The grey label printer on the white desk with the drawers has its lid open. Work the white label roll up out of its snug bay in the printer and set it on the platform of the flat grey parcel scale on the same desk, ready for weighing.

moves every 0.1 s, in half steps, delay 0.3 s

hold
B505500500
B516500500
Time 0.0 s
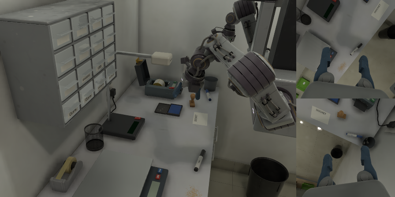C527 R607605601484599500460493591072e606537545 L539606467486593534599512509072e562551392

B525500500
B526500500
B515500500
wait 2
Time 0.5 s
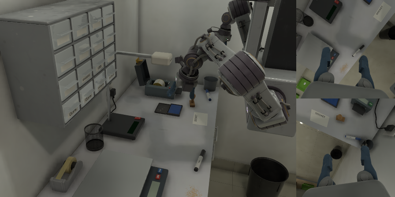C527 R598604604483599500460493591072e598537547 L530606469486593534599512509072e554551394

hold
hold
hold
hold
hold
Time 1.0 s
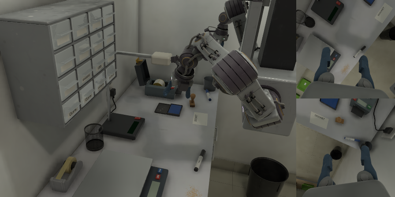C527 R598605604484599500460493591072e597537547 L530606470486593534599512509072e553551394

hold
R484508505498504501500
R465518510500510503500
R440534519499516506500
R417546526499522508500
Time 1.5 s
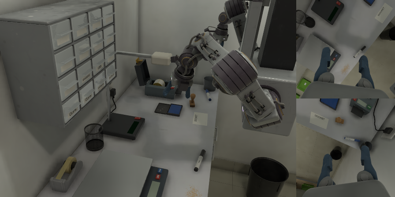C527 R598605604484599500460493591072e598537547 L530606470486593534599512509072e553551394

R402554532497526510500
R392558535495530511500
R387560535497530512500
R387562535497532512500e468540541
R387562535499532513500
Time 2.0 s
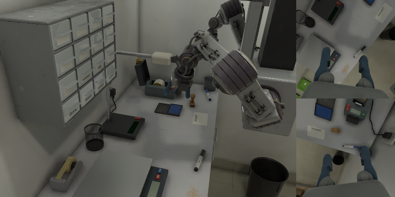C527 R582613609480598501473494596072e595540552 L530606470486593534599512509072e553551394

R386562536499532513500
R386560536499530513500
R387560538498530511500
R388562537498530511500
R390566536498532514500e489564550
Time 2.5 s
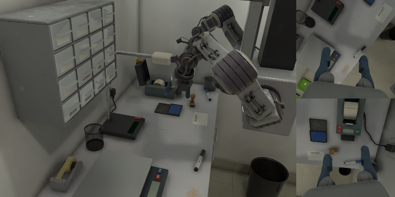C527 R558627616473596504496495600072e588549561 L530606470486593534599512509072e553551394

R396572534499530513500e493570552
R405576532499528513500e494576549
R423572527500524510500e488578541
R441564521500520507500e490570530
R463544514502512506500e494548519
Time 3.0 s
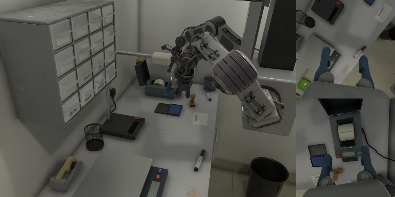C527 R533643624467594508520499598072e584566574 L530606470486593534599512509072e553551394

R481526509501506504500
hold
hold
hold
hold
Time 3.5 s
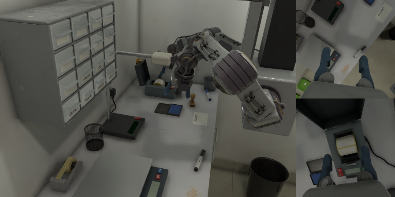C527 R524652627464593510529500596072e583577579 L530606470486593534599512509072e553551394

R496512501
R492524503
R488540504e497538510
R491548504503500500500e498540511
R494548505
R497542502
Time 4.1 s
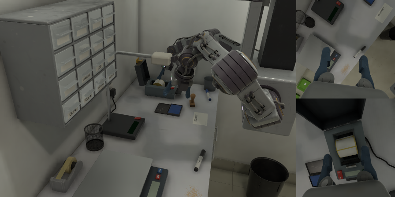C527 R523655628464593510528500596072e583578579 L530606470486593534599512509072e553551394

R498530501
R500518500
R500508500
R500504500
hold
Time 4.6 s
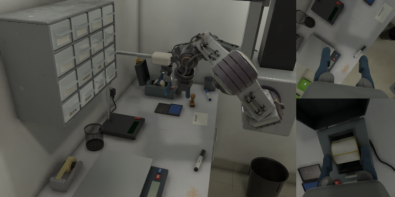C527 R522664628464593512528499596072e582587581 L530606470486593534599512509072e553551394

R500500500500500500473
hold
hold
hold
hold
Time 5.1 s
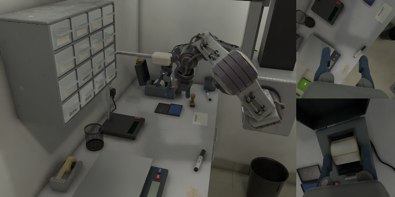C527 R522664628464593512528499596072e582587581 L530606470486593534599512509072e553551394

hold
hold
hold
R500498500
R500486500
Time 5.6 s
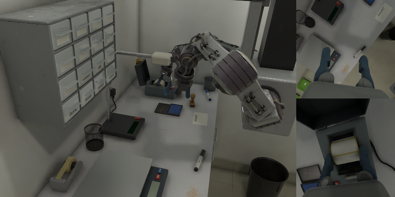C527 R522664628464593512528499596064e582587581 L530606470486593534599512509072e553551394

R500468500
R500444500
R499420498
R502400489500498500500
R504390472499494498500
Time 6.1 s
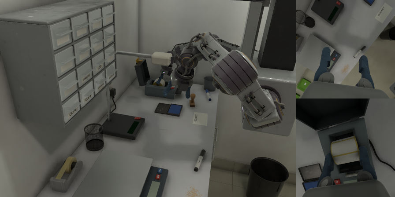C527 R522661628464593512528499596063e582585580 L530606469486593534599512509072e553551394

R511410437499486498500
R516442404499480498500
R525474378499476498500e518408450
R527492367499474496500
R527500364499472496500
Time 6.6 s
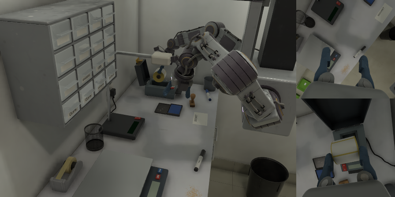C527 R523642622463593510524499597063e586569577 L530606470486593534599512509072e553551394

R527502364499472496500
R529502363499472496500
R527502361499472496500
R526502362499472496500
R526504362498472497500
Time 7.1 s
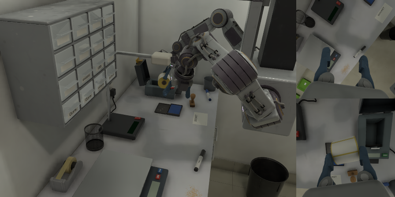C527 R529640594464593504505498600063e589551566 L530606470486593534599512509072e553551394

R527504364498472497500
R527504364499472496500e501474437
R529502363500470497500e499476431
R529502363500470497500
R529502363500472497500
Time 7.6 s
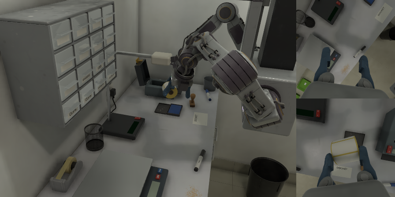C527 R535641564466594496485498599063e591543554 L530606470486593534599512509072e553551394

R527504364499472496500
R527504367498472497500
R524502376498474497500
R521502400499480498500
R517502428499484498500
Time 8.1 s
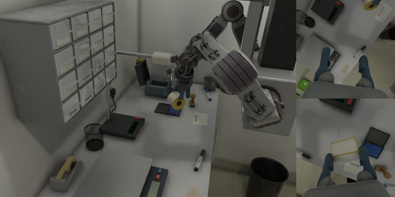C527 R541642535470595490464498593063e591538539 L530606470486593534599512509072e553551395

R509500459e502500489
Re501500502
hold
hold
hold
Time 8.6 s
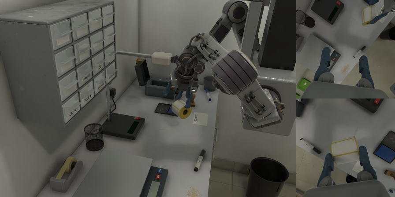C527 R544642518472595486453499588063e592537530 L530606469486593534599512509072e553551394

B500502500
B500509500
B500520500
B500531500
B500540501
B500548501
